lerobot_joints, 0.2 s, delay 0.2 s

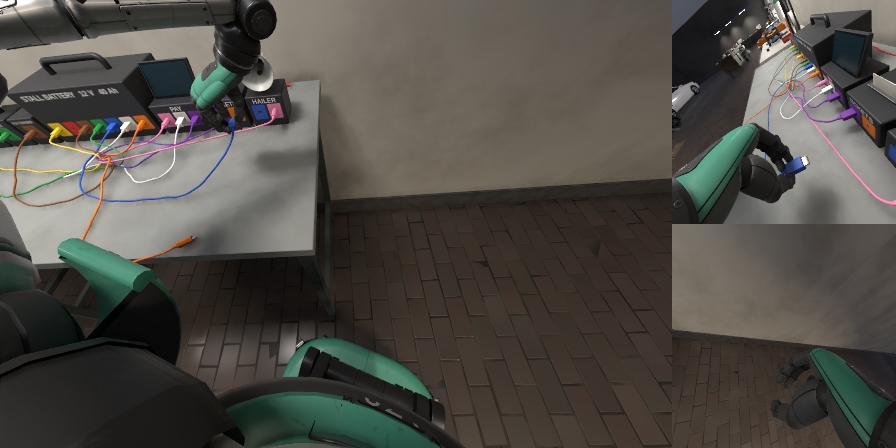R joints 148 84 -83 113 -90 110 -139, 395 -386 359, 1 1 -100, 96 -27 0, 24, tips 15 27 124, 24 66 125, 6 66 125, -10 40 66, -21 39 59. L joints 132 58 -124 96 82 -115 154, 490 420 108, 6 12 -99, 53 -84 -7, 9, tips 14 -32 124, 23 -59 125, 6 -54 124, -10 -43 56, -22 -42 51. Torso joints 175. Base. Head 21 46. Camera 165 28 383, 48 25 -84, 35 -93 -8
{"right_j1.pos": 148.4, "right_j2.pos": 83.9, "right_j3.pos": -82.6, "right_j4.pos": 113.1, "right_j5.pos": -90.1, "right_j6.pos": 109.5, "right_j7.pos": -139.1, "right_grip.pos": 25, "right_thumb_x.pos": 15.2, "right_thumb_y.pos": 27.2, "right_thumb_z.pos": 124.3, "right_index_x.pos": 23.7, "right_index_y.pos": 65.5, "right_index_z.pos": 124.9, "right_middle_x.pos": 6.3, "right_middle_y.pos": 66.3, "right_middle_z.pos": 125.1, "right_ring_x.pos": -9.8, "right_ring_y.pos": 40.2, "right_ring_z.pos": 66.0, "right_little_x.pos": -21.3, "right_little_y.pos": 39.1, "right_little_z.pos": 59.4, "left_j1.pos": 132.3, "left_j2.pos": 57.6, "left_j3.pos": -123.9, "left_j4.pos": 96.3, "left_j5.pos": 81.6, "left_j6.pos": -115.2, "left_j7.pos": 153.6, "left_grip.pos": 10, "left_thumb_x.pos": 14.1, "left_thumb_y.pos": -32.1, "left_thumb_z.pos": 124.1, "left_index_x.pos": 22.9, "left_index_y.pos": -58.9, "left_index_z.pos": 125.1, "left_middle_x.pos": 5.5, "left_middle_y.pos": -53.8, "left_middle_z.pos": 124.4, "left_ring_x.pos": -9.7, "left_ring_y.pos": -42.7, "left_ring_z.pos": 55.8, "left_little_x.pos": -22.0, "left_little_y.pos": -41.7, "left_little_z.pos": 50.6, "t1.pos": 174.5, "forward.pos": 0.0, "left.pos": 0.0, "turn_left.pos": 0.0, "pan.pos": 21.2, "tilt.pos": 45.9}

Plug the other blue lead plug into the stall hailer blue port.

{"right_j1.pos": 148.4, "right_j2.pos": 83.9, "right_j3.pos": -82.6, "right_j4.pos": 113.1, "right_j5.pos": -90.1, "right_j6.pos": 109.6, "right_j7.pos": -139.2, "right_grip.pos": 25, "right_thumb_x.pos": 15.2, "right_thumb_y.pos": 26.8, "right_thumb_z.pos": 124.0, "right_index_x.pos": 23.8, "right_index_y.pos": 65.9, "right_index_z.pos": 124.7, "right_middle_x.pos": 6.3, "right_middle_y.pos": 67.0, "right_middle_z.pos": 124.8, "right_ring_x.pos": -9.8, "right_ring_y.pos": 39.9, "right_ring_z.pos": 65.6, "right_little_x.pos": -21.0, "right_little_y.pos": 39.1, "right_little_z.pos": 59.3, "left_j1.pos": 132.3, "left_j2.pos": 57.6, "left_j3.pos": -123.9, "left_j4.pos": 96.4, "left_j5.pos": 81.6, "left_j6.pos": -115.2, "left_j7.pos": 153.7, "left_grip.pos": 0, "left_thumb_x.pos": 17.5, "left_thumb_y.pos": -57.7, "left_thumb_z.pos": 114.3, "left_index_x.pos": 21.3, "left_index_y.pos": -46.1, "left_index_z.pos": 120.2, "left_middle_x.pos": 5.3, "left_middle_y.pos": -43.2, "left_middle_z.pos": 119.1, "left_ring_x.pos": -9.9, "left_ring_y.pos": -42.2, "left_ring_z.pos": 56.4, "left_little_x.pos": -21.4, "left_little_y.pos": -41.0, "left_little_z.pos": 51.3, "t1.pos": 174.5, "forward.pos": 0.3, "left.pos": -0.1, "turn_left.pos": -0.7, "pan.pos": 21.2, "tilt.pos": 45.9}
